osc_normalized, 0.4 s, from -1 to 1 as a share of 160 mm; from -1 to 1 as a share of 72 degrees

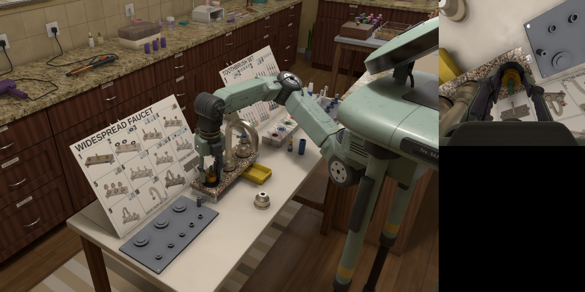R 541 307 941, 0 0 -100, 19 98 0, 44. Base. Camera -210 918 1664, 64 -55 -54, -65 -76 0

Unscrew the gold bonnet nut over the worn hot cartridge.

[0.001, -0.001, 0.002, 0.000, 0.000, 0.004, 0.59, 0.000, 0.000, 0.000]
